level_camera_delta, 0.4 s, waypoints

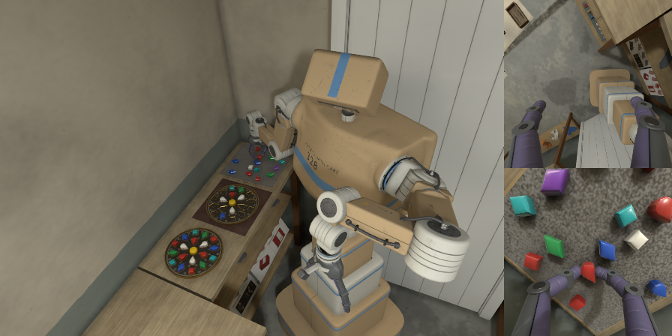R -106 1212 1465, 0 100 0, -94 0 -35, 18, tips 0 -18 145, 0 17 146. L 95 891 510, 0 100 0, -53 0 85, 126, tips 0 75 146, 0 -74 147. Base. Camera 2001, -8 66 75, 99 12 0

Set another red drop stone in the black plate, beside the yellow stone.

R492470486499517500485t500510497i500485495 L500500500500500500500 B500500500
